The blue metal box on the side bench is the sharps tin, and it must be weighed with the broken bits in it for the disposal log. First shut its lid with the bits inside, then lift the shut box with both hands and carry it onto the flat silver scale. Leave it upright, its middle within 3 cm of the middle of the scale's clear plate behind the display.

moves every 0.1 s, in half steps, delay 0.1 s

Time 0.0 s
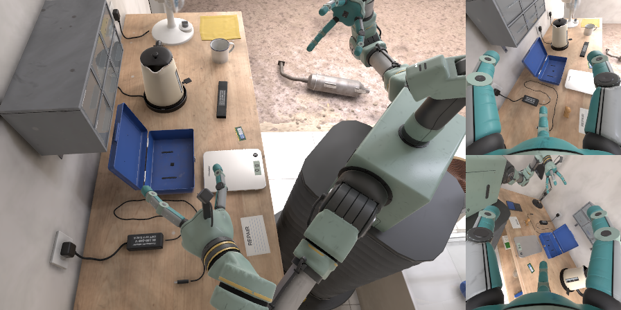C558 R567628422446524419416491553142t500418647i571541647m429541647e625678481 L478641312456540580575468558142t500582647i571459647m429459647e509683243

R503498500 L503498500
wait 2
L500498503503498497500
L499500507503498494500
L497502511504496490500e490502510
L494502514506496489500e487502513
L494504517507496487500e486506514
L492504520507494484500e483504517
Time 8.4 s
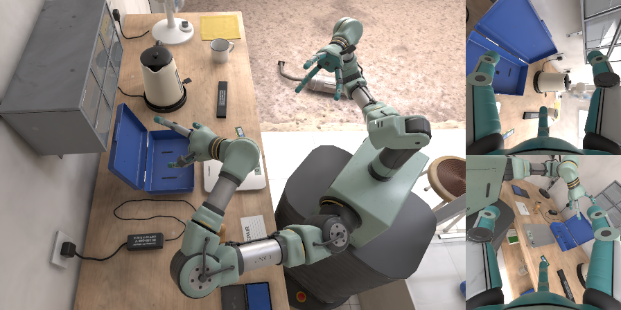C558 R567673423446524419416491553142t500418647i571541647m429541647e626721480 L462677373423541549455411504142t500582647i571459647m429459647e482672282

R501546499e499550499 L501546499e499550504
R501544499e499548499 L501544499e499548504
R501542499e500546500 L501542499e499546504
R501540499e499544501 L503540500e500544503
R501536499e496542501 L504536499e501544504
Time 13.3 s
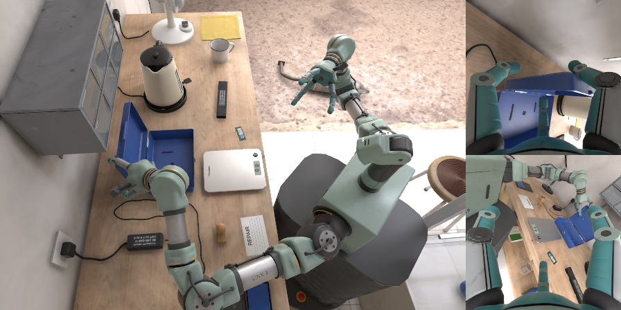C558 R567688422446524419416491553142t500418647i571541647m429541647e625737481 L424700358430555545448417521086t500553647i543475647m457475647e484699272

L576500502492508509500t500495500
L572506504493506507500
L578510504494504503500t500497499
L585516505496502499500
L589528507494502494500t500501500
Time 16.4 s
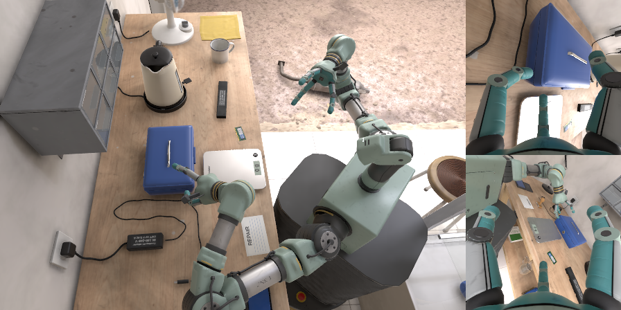C558 R567688423446524419416491553142t500418647i571541647m429541647e625737481 L469721357438564545448423538089t500585644i525486647m462478647e487701266

Lt500507497
Lt500509495
Rt500503499i506504496m502499499 Lt500509495
Rt500508502i509505495m510494503
Rt500510503m520489506
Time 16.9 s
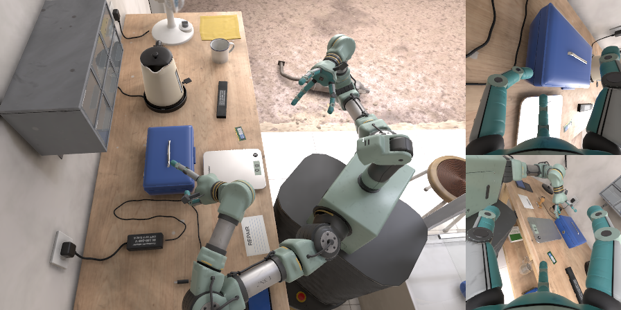C558 R567688423446524419416491553142t500419647i572542646m430540647e625737481 L469721357438564545448423538098t500599638i525486647m462478647e487701266

Rt500511503m520489505
Ri502501499m516491502
Rt500505500m510494500
Rt500505500m508495499 Lt500499500
Rt500505500m507496499
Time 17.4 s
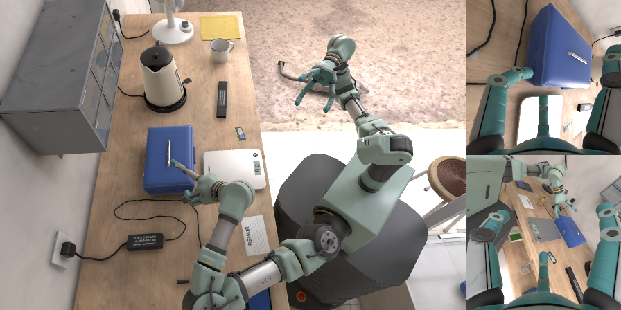C558 R567688423446524419416491553126t500433650i580546642m453527652e625737481 L469721357438564545448423538100t500601637i525486647m462478647e487701266

Rt500506500m506496498
Rt500507499m506496498
Rt500506499m506497498 Lt500501500
Rt500507499m506497497
Rt500507499
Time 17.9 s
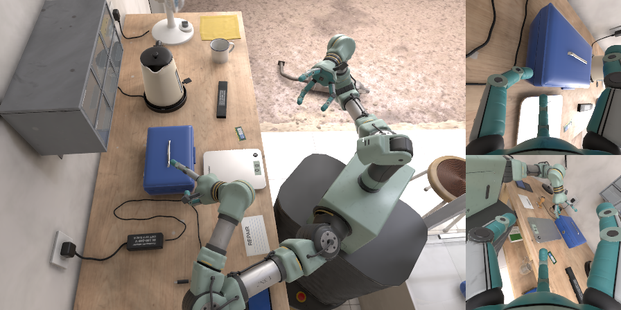C558 R567688423446524419416491553112t500443649i580546642m463521649e625737481 L469721357438564545448423538099t500601637i525486647m462478647e487701266

Rt500507498
hold
Lt500499500
R504498499
R504496499
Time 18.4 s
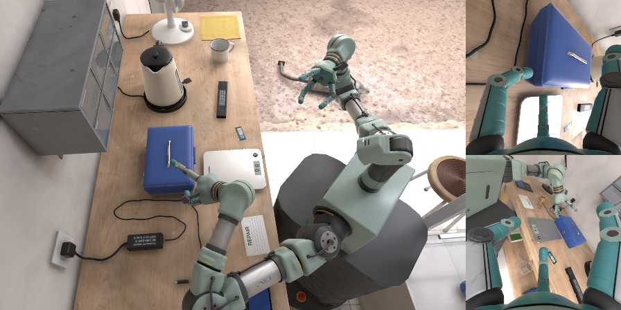C558 R567688423446524419416491553103t500451647i580546642m468519647e625737481 L469721357438564545448423538099t500601637i525486647m462478647e487701266

hold
Lt500501500
hold
hold
R493500499503500500500 L501494496500506500500
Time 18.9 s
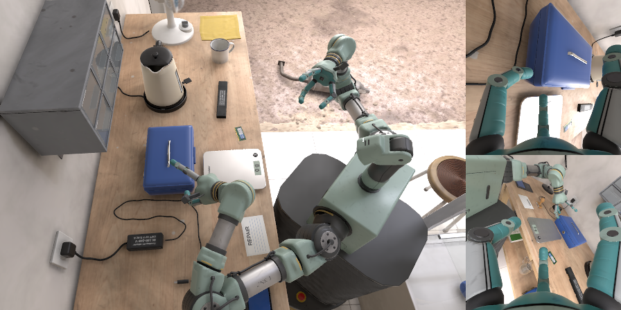C558 R567688423446524419416491553103t500451647i580546642m468519647e625737481 L469721357438564545448423538100t500601637i525486647m462478647e487701266

R482504499504502499500 L501492490497512500500t500499500
R460510497508504497500 L500488483497522500500
R441514497511506497500 L498486476494532500500
R419520499516506496500 L496482470493540501500
R407522500520508494500 L496480467492544503500t500501500
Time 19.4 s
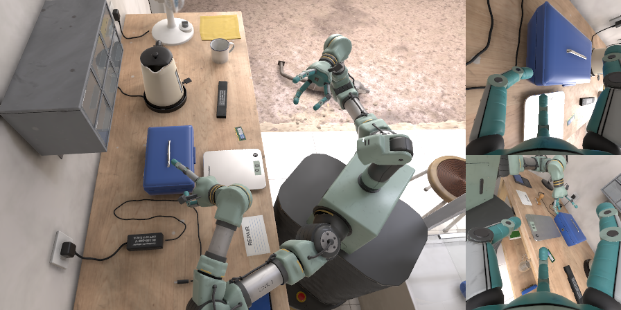C558 R561690423445528421417490554103t500451647i580546642m468519647e622735481 L469720355443565550453424545099t500600637i525486647m462478647e489703260

R401524500521508493500 L491482469492546503500
R401526500521508493500 L489484472493546501500
R401526500521508493500 L484488476493546501500t500499500
R401528500523510494500 L480490480493546501500
R400528499523510494500 L473494485493546504500
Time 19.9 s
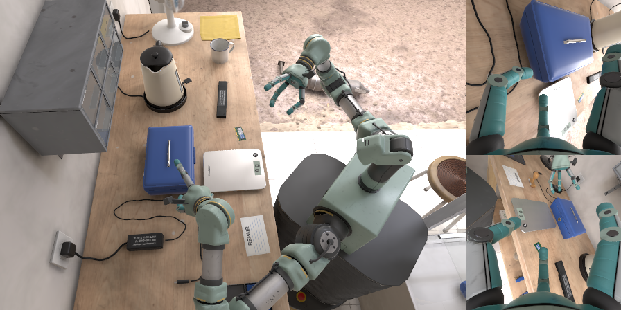C558 R540696423443542429419486557103t500451647i580546642m468519647e611728480 L467717349462568562472427563099t500601637i525486647m462478647e496708250

R400528499523510494500 L469498486493546504500
R401530498521508493500 L463502489492544503500t500501500
R402530496521508493500 L460504492493544501500
R404532495521508493500e431472468 L456506496492546503500
R404534495523508494500 L455508497492546503500
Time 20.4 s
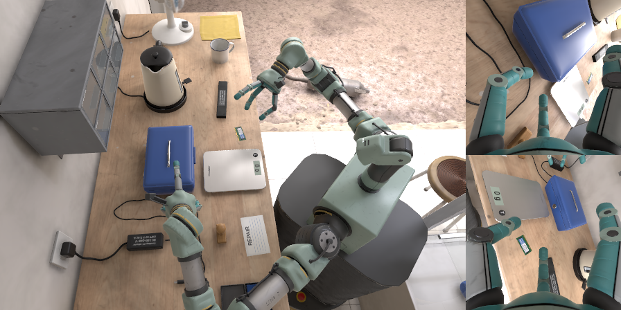C558 R517703423442556441421481558103t500451647i580546642m468519647e598719475 L460717346483572568496431572100t500601637i525486647m463478647e496709251

R404536492524508493500 L452508497492546503500t500499500
R404536492524508493500 L449510500492546503500
R405538491524510493500 L446512503493546504500
R407540489524510493500 L443514506493546504500
R408544485524508493500 L439518510493544504500t500501500
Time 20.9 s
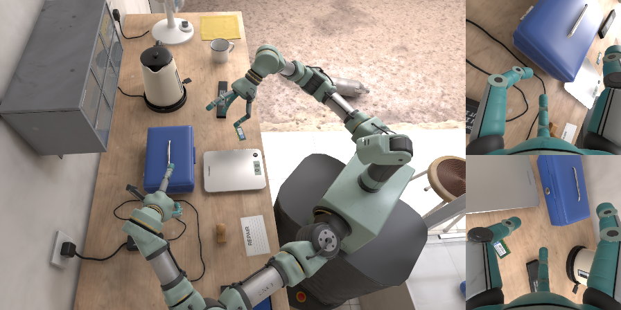C558 R495712421443569455423475559103t500451647i580546642m468519647e583712467 L450720346505575566523435573099t500600637i525486647m463478647e489706260

R411544482524508493500 L435520514492542503500
R419544482521508493500 L436522524494532503500
R429540483521508493500 L442522530496520501500
R450530487516506496500 L455518528t500499500
R469518489511504497500 L470512521
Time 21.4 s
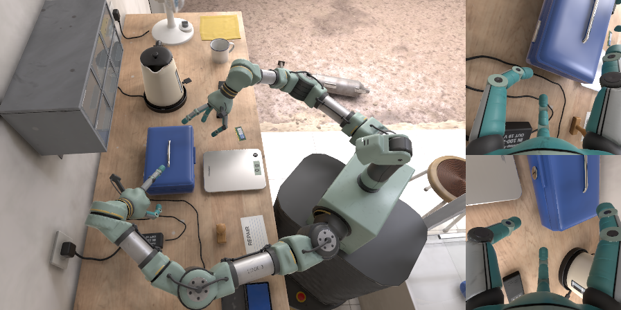C558 R476722418446579470425470559103t500451647i580546642m468519647e569706454 L436725350522578558543438566100t500601637i525486647m463478647e480701279

R486508494 L486504511500500503500
hold
Lt500501500
hold
hold
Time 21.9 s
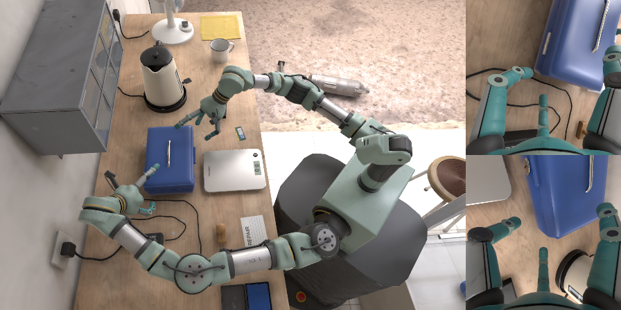C558 R471725417447581475425468558103t500451647i580546642m468519647e566705450 L432727352522579558544439566099t500601637i525486647m463478647e479700286

R487506496 L506502517
R470516493 L507508532
R460520489 L509510542t500499500
R462518487 L509510540
R467508482 L516504535
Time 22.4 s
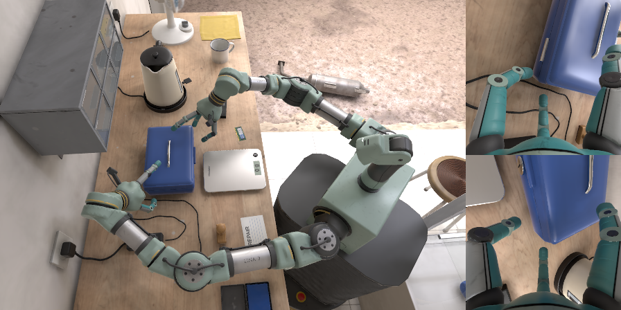C558 R467728416447581475425469558103t500451647i580546642m468519647e563705446 L432729357522579558544439566099t500601637i525486647m463478647e478701288

R474502477 L523500531
R480496475 L526496528t500501500
R487496476 L521496524
R491496477 L517494523e497494514
R493492479t500502500m502499500 L517492525i498503499m501504500
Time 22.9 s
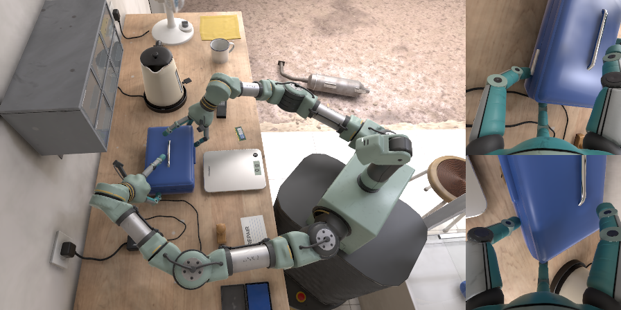C558 R461729412447581475425469558105t500451647i580546642m466520647e558705439 L435729363522579558544439566102t500602637i526484647m462476647e477702289

R496484482t500506499m506497499 L516482521t500499501i496506498m502509500
R499472484t500509499m510495499 L514470517i493510496m503517499
R507458487m517492497 L518458513i490515494m508522499
R516448487t500508499m519489496 L524448510t500498500i488518493m510523498
R520448486 L531446511
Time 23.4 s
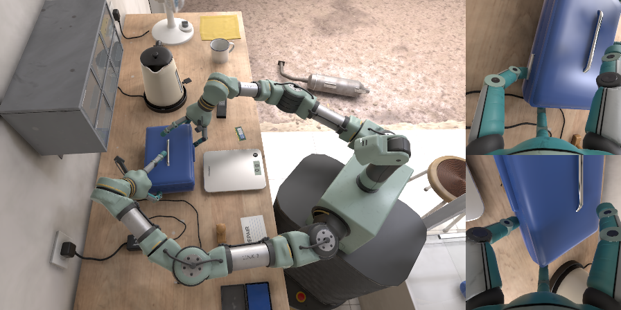C558 R460727411447582476425469558110t500450646i580546642m460524648e557702437 L436727365522580557544440567107t500601637i527483647m458471647e478699290

R518456484 L530452513
R511470483e494494489 L524468513
R506482483e489502486 L518480513
hold
hold
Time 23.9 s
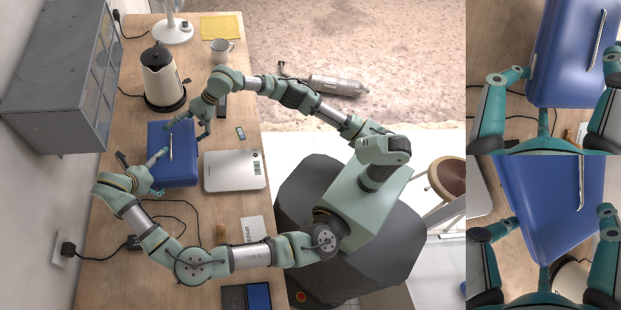C558 R463720411447582476425468558109t500450646i580546642m461525648e558699438 L438720365521580557544441567102t500599637i526487646m457475647e478696289

hold
R511488480 L523486511
R524484479 L534482508
R545480474 L555476507
R565474471 L575470504504502499500
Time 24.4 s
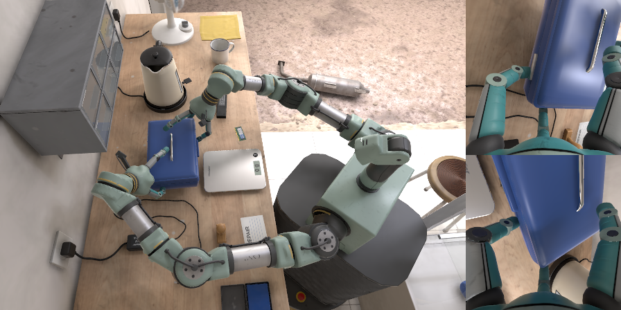C558 R464720411447582476425468558109t500450646i580546642m461525648e559699439 L439720364521580557544441567103t500599637i526487646m457475647e479696288

R588468469496502501500 L596464500504504499500
R602466466496504501500 L609462498
R609470464 L617466495504504499500
R610476463496504501500 L620474495
R609486464e536512541 L619482497504504499500
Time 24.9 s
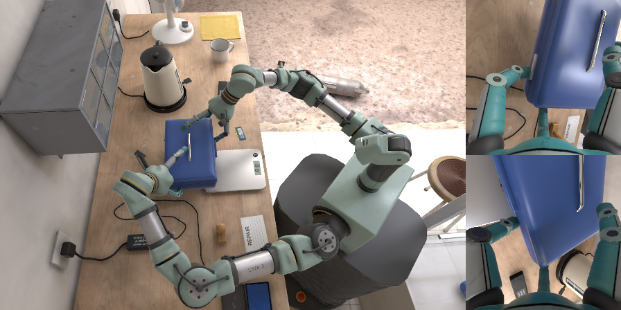C558 R481715408447581477426468559109t500450646i580546642m461525648e569699452 L456715362522580556546441566103t500599637i526487646m457474647e482698277

R607492466496504501500 L617490495t500502500i498498502
R603502467 L612498498504504499500i497497502
R595506470 L603508498i495499502
R578518473 L586516498503502497500t500499500i492506498
R558526479499502501500 L568524500i489513495
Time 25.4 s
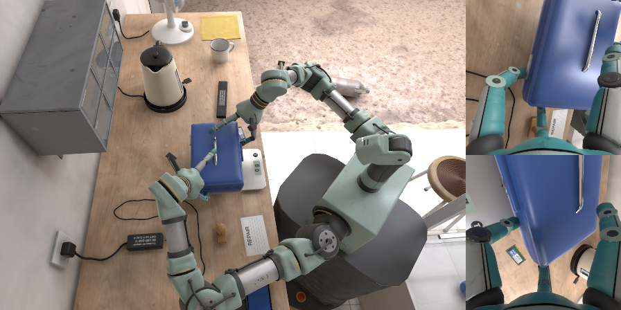C558 R504715404446581478427468560110t500451646i580546642m459525648e578701462 L478715359523580556548441565109t500601637i528479649m458470647e486701268

R534532483 L542530503t500499500i490515495
R514532486 L525532506
R501528487 L514528508
R497520489497502503500 L511520508
R499512490 L510512510
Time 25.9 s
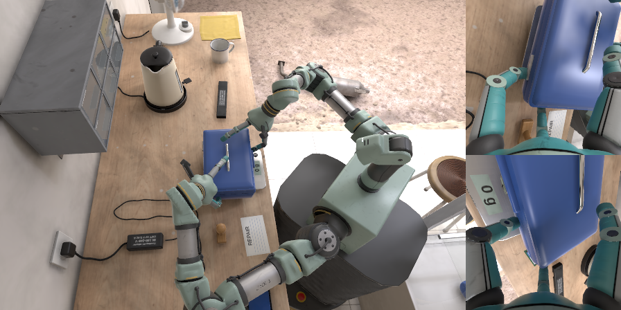C558 R512723402447582478427469560110t500451646i580546642m459525648e582705465 L486723358524580556548440565107t500600637i527481648m457470647e487705263

R500506492 L510506507
R503502500 L504504499t500501500
R507500510e506518506 L499502490
R509500511 L500500492
L501496496i490505497m511512498
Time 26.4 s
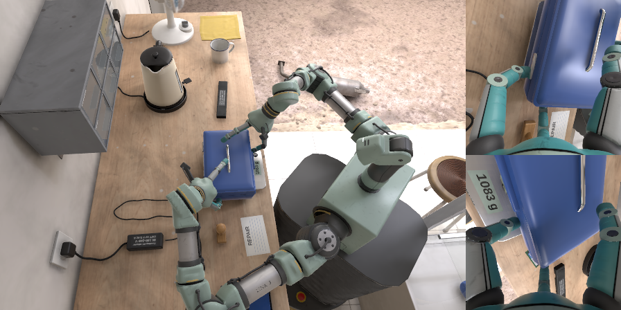C558 R513724403446581478427468561108t500451646i580546642m462525647e583707466 L486725357524579556548440564103t500601637i526488647m457477647e488706262

Rt500506500m512489497 Lt500499500i490502497m511506499
Rm510489497
Rt500506499
R504496499t500504499m507492498 Li493502498m508505499
R510496504t500501500m503497500 L499494493i498501499m503502500
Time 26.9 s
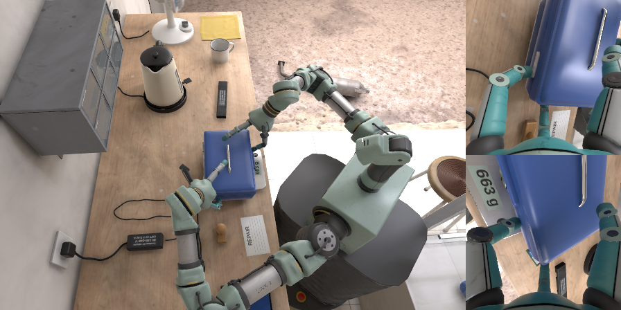C558 R513725404446581477427468561103t500453646i580546642m467523647e583709467 L485725356524579557547439564100t500600637i525489647m458478647e489707261

R516492513t500499500m499501500 L491490486i501500500m499500500
R526478525t500498501m498501500 L481478473i502499500m498499500
R531458534t500496501m496502500 L476460468t500498502i506497500m494496500
R533432538t500484501i496498502m484508499 L479432468t500491506i519487500m481487500
R533412538t500474501i494497503m470515499 L486406475t500488507i531479500m474483499e494464517
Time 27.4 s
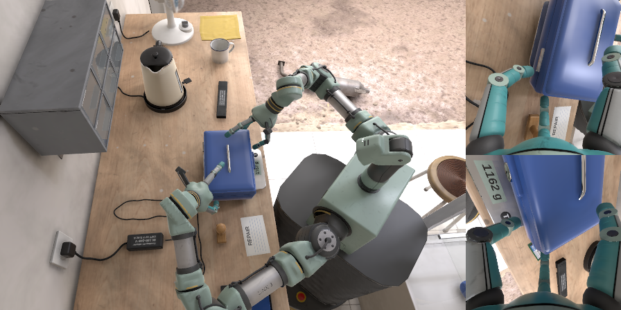C558 R516722408446581477428468561106t500451646i580546642m466523647e587707469 L482722352525578557547439564103t500599638i527488647m456477648e490707259

R537396542t500477501i493496504m467516499 L494386480t500489506i534477500m478485499e492452525
R543392545t500486500i495497503 L499378482t500492503i530481498m488492498
R541404541t500491499 L503392486t500495502i518489498
R534426534t500494499i498499501e528460503 L501416490t500496501i508495499
R520456520 L503450494
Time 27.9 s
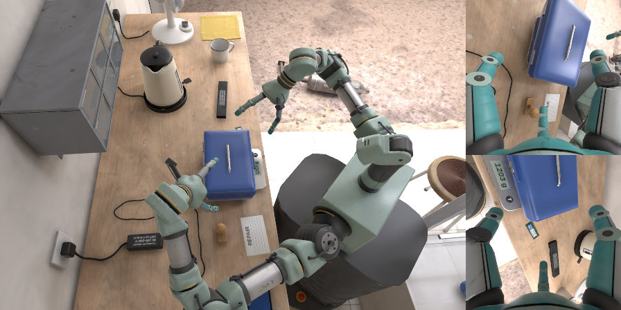C558 R524702417445581477428468561142t500422648i572542646m430541646e596694472 L480700347524578557547439564142t500584646i569461647m430460647e488697264

hold
R504494501
hold
hold
hold
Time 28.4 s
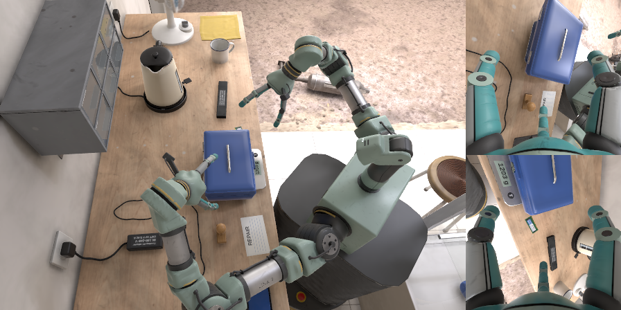C558 R526696419446581477428468561142t500418647i572541646m429541646e598691472 L480694347525578557547439564142t500582646i571459647m429459646e488694266

R503498500
hold
hold
hold
hold
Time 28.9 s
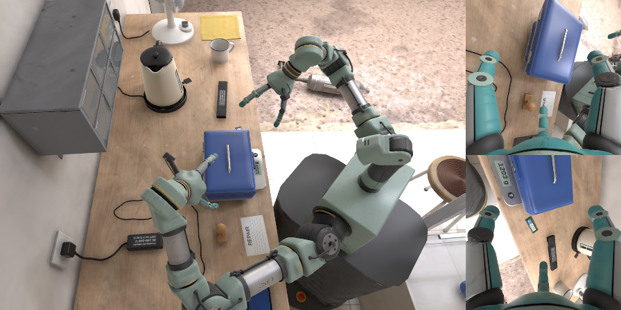C558 R526696419446581477428468561142t500418647i572541646m429541646e598691472 L480694347525579557547439564142t500582646i571459647m429459646e488694266

hold
hold
hold
hold
hold
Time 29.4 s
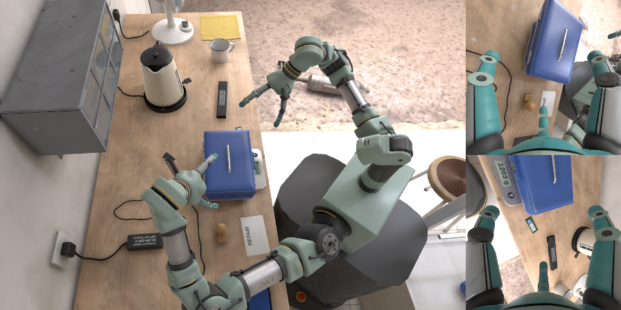C558 R526696419446581477428468561142t500418647i572541646m429541646e598691472 L480694347525579557547439564142t500582646i571459647m429459646e488694266

done
